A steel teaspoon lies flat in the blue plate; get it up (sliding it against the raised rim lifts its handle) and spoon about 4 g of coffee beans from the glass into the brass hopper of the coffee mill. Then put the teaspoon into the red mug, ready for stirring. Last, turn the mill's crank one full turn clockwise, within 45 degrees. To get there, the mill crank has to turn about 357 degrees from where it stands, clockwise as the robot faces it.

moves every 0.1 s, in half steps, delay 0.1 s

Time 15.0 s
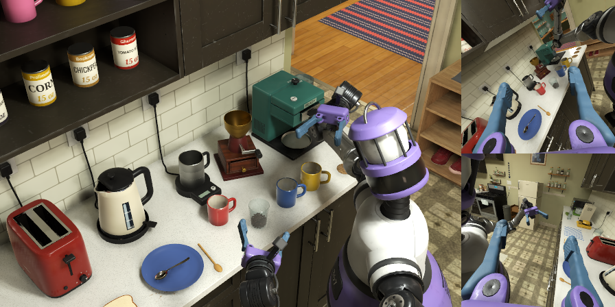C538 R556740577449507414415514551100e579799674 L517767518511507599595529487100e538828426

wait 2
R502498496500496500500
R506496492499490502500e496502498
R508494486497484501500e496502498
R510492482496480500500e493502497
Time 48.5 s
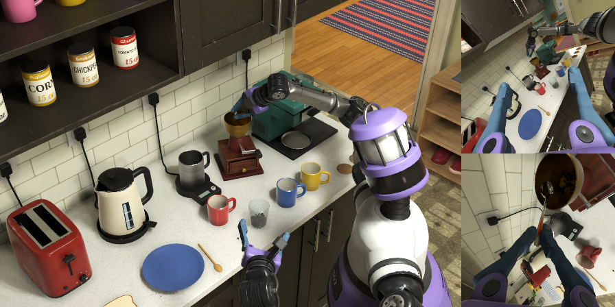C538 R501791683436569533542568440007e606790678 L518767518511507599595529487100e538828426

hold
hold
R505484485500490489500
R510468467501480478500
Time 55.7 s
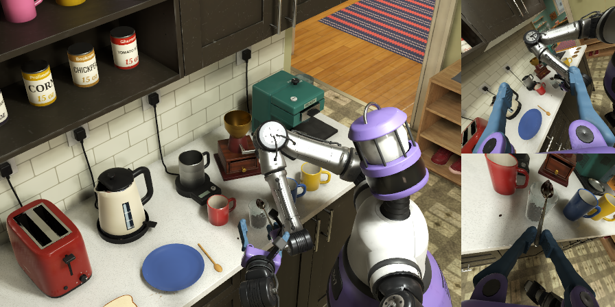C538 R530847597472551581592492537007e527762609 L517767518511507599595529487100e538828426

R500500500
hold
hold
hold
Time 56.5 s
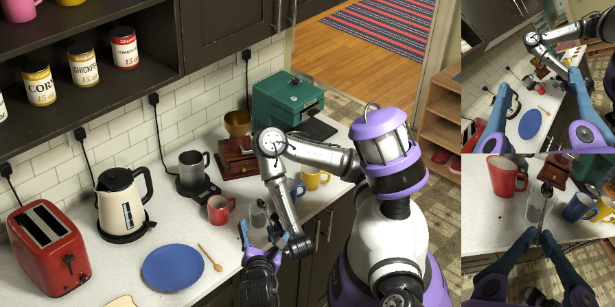C538 R530847597471547583593492537007e526762602 L517767518511507599595529487100e538828426

R494482519498502499500
R489470530498506499500
R486458542496508498500
R482446556496508498500
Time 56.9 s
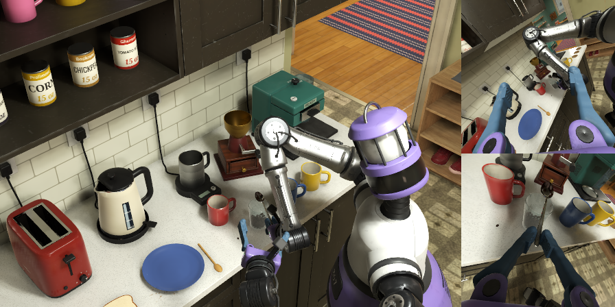C538 R528842603474549583594492534007e528758608 L517767518511507599595529487100e538828426

R480436566496508498500
R477434573496510498500
R473436578496512500500
R470440583497512501500e578466580
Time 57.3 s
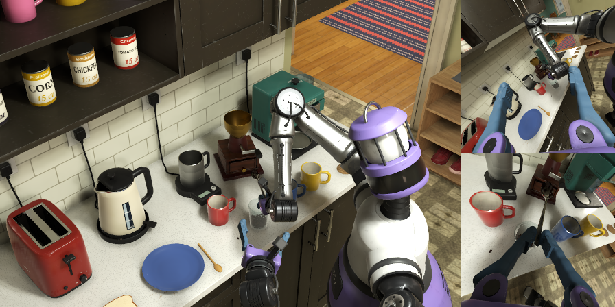C538 R523828618481553583596492528007e540746628 L518767518511507599595529487100e538828426

R471444586498514499500e576476570
R470450587498514499500e571488566
R469454591498514499500e563504565
R468458593498514499500e555522563
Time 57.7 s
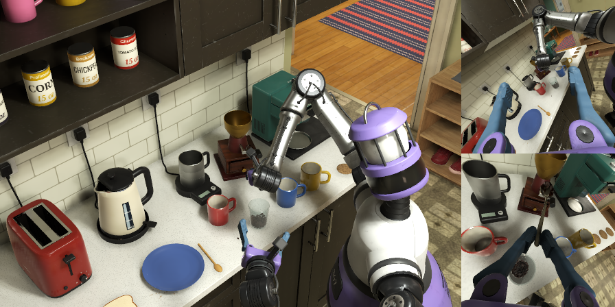C538 R517816637490555583598492518007e558741645 L518767518511507599595529487100e538828426

R468462593498514499500e548532560
R470470594496512500500e541536551
R470478594496510500500e535534544
R473488591496508500500e528544541
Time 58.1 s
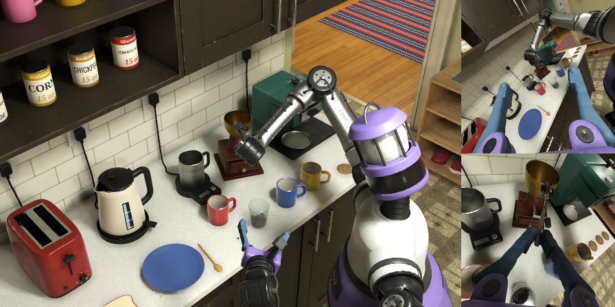C538 R510809658498559581599492508007e569747658 L517767518511507599595529487100e538828426

R476496585495506502500e525558542
R480498570490504507500e527558538
R486496553487504514500e529550533
R490492528484502521500e533548530
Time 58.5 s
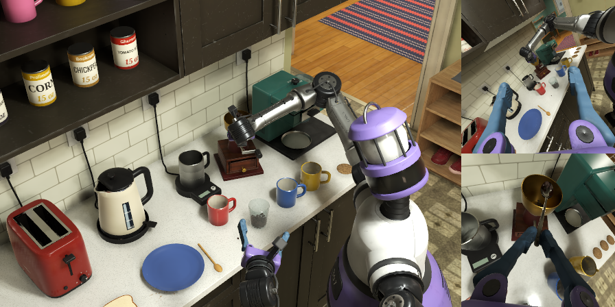C538 R506807675500565576600495504007e576758667 L517767518511507599595529487100e538828426

R493488512482502527500e536546527
R495486502480504531500e536538522
R496486500480504531500
R496486500480504531500
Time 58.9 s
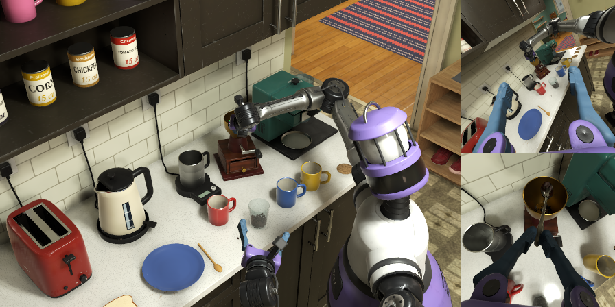C538 R504805678487574566599517500007e583768673 L517766518511507599595529487100e538828426

R496486500480504531500
R497486501481506529500
R497486503481508529500
R496484505479510528500
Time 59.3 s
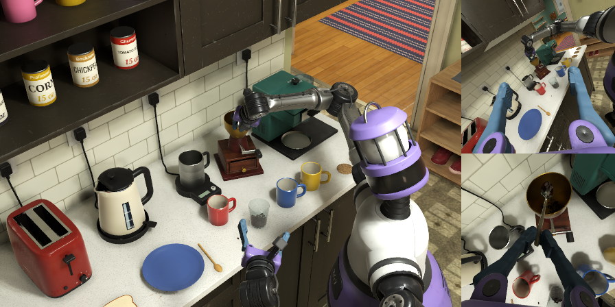C538 R503802678472579555592538492007e591774676 L518767518511507599595529487100e538828426

R496484505479512528500
R496486505479514528500
R497486507482514527500
R497484507482514527500
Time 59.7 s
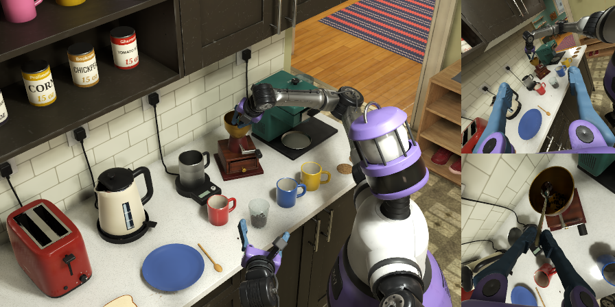C538 R502798679460579546580555476007e597779678 L517767518511507599595529487100e538828426

R497486507480516526500
R497484507480516526500
R497484507480514526500
R497484507482514527500
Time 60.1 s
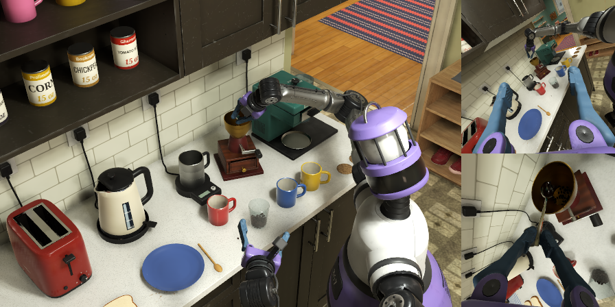C538 R502795681449576539564564458007e601783678 L517767518511507599595529487100e538828426

R497486507482516527500
R497486507481514524500
R497486507484512521500
R498492504492506514500
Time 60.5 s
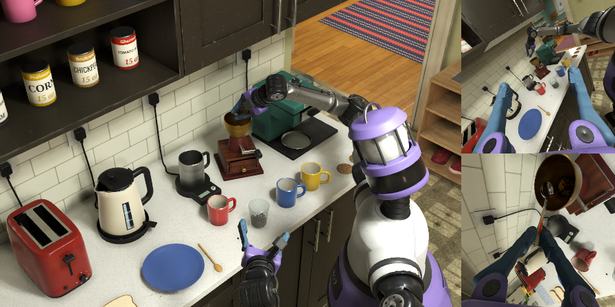C538 R501791683438571535546568443007e605788678 L517767518511507599595529487100e538828426

hold
R500500500500500500500
hold
hold
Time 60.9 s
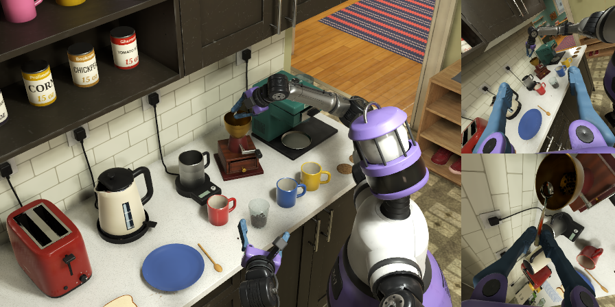C538 R501791683436569534542568440007e606789678 L517767518511507599595529487100e538828426

R502486486500492489500
R503470469501482478500
R500470454500476474500
R496478450500476474500
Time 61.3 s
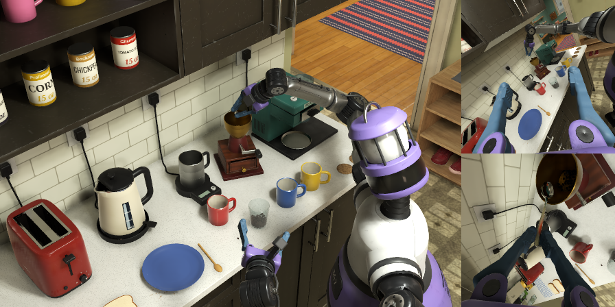C538 R501787678441575529554563445007e603785678 L518767518511507599595529487100e538828426

R493488447502476475500e466446492
R491496441503476473500e465446489
R489502441500476474500e462452488
R488512438498474475500e463458486
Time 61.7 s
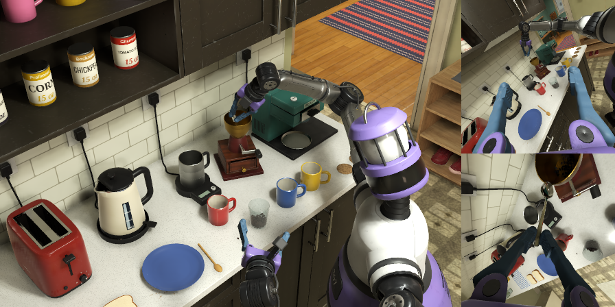C538 R500785666453586520575551458007e595774677 L518767518511507599595529487100e538828426

R487518435497474477500
R488524433497474477500
R489532430496472479500
R489538430495470481500
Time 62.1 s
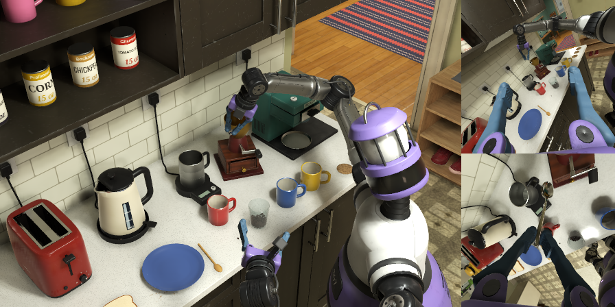C538 R497789651467594510590535474007e586766673 L517767518511507599595529487100e538828426

R489540430494470480500
R489542430493472482500e460480481
R489542430493472482500
R491542431494470480500
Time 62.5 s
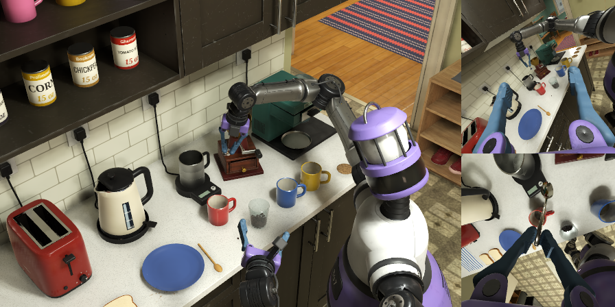C538 R494798635480598500598520494007e578762669 L517767518511507599595529487100e538828426

R489542430493470482500
R489542430495472482500
R491540431495472482500e444492464
R490540432493472482500e444494463
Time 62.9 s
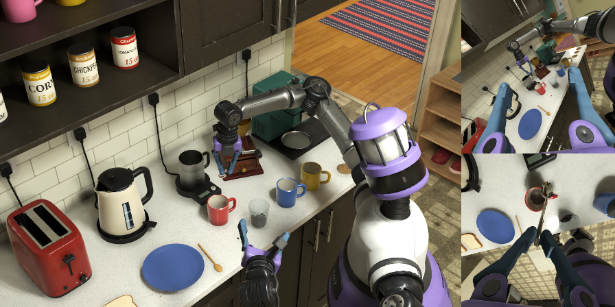C538 R492808620496600493599505516007e566760663 L517767518511507599595529487100e538828426

R492534444494476484500
R493526456497482488500
R498514475499490493500
hold
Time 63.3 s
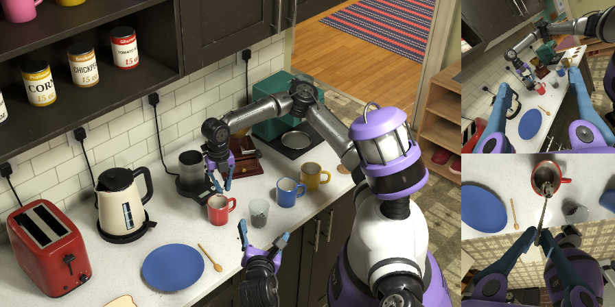C538 R490815608509599490595495532007e555760656 L517767518511507599595529487100e538828426

hold
hold
hold
hold
R497522507496500500500
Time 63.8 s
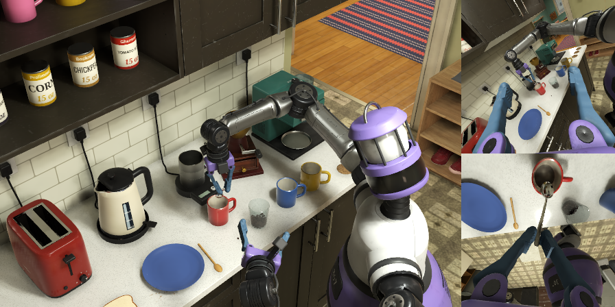C538 R490815608509599490595495532007e554760655 L517767518511507599595529487100e538828426

R496546514492500499500
R494560519490500498500
R494562519492500499500e503528512
R495556515494500499500e503518508
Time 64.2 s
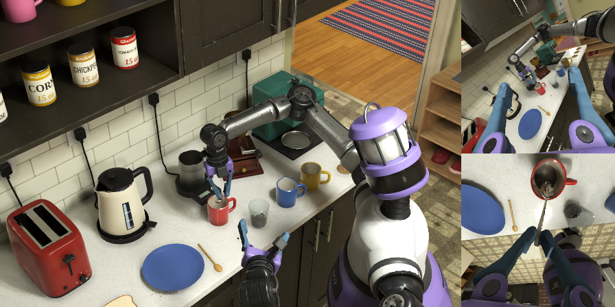C538 R490823611510598485594495533007e554765657 L517767518511507599595529487100e538828426

R497546512e501518507
R498538510e500514504
R498534510
R497528507502500501500
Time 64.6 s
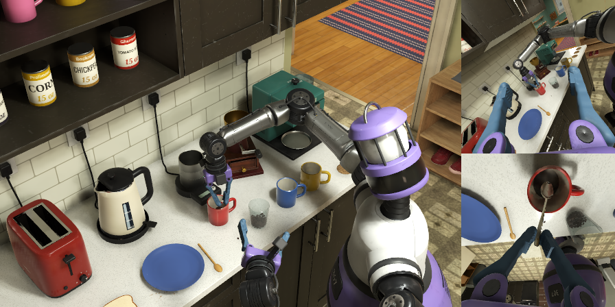C538 R489834613511598482594496533007e554769659 L517767518511507599595529487100e538828426

R499524506502500501522
R501514503
hold
hold
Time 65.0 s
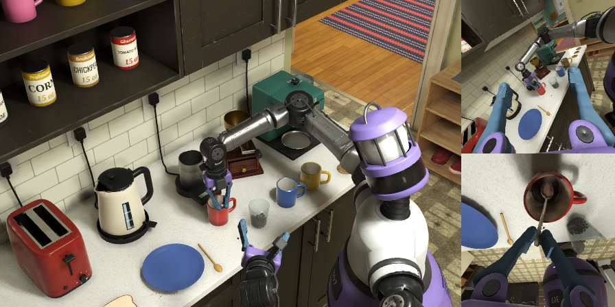C538 R489839615511598483594496533008e554771659 L517767518511507599595529487100e538828426

hold
hold
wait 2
R502472496
R505446498504500502500
